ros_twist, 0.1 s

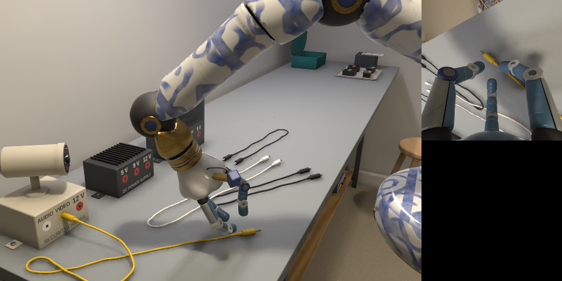R 463 166 45, -39 -38 -84, 61 58 -55, 28, tips 0 -22 147, 19 11 147, -19 11 146. Base. Camera 187 771 455, 44 -82 -36, -88 -47 1

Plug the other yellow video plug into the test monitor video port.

twist: {linear: {x: -0.011, y: -0.011, z: -0.037}, angular: {x: 0.00, y: 0.00, z: 0.00}}
gripper: {position: 0.027}
thumb: {thumb_x: 0.000, thumb_y: 0.000, thumb_z: 0.000}
index: {index_x: -0.014, index_y: -0.009, index_z: -0.001}
middle: {middle_x: 0.000, middle_y: 0.000, middle_z: 0.000}
cmd_vel: {linear: {x: 0.000, y: 0.000}, angular: {z: 0.00}}
